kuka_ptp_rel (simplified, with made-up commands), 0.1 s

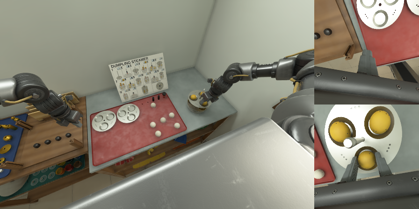R joints 90 72 -124 105 -47 -14 -62, 435 -511 120, 21 0 -98, 0 -100 0, 40. L joints 96 33 -117 99 -66 1 -55, 521 267 187, 0 0 -100, -50 -87 0, 0. Torso joints 860. Base. Head -22 54. Camera 118 -27 746, 54 -22 -81, -37 -93 0

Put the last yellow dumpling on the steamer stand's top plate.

R: PTP_REL {A1 -0.02, A2 -0.07, A3 0.01, A4 -0.08, A5 0.01, A6 0.04, A7 0.01}
R: GRIP(50.0)
L: PTP_REL {A1 -0.02, A2 -0.02, A3 -0.01, A4 -0.08, A5 0.01, A6 0.03, A7 -0.05}
L: GRIP(0.5)
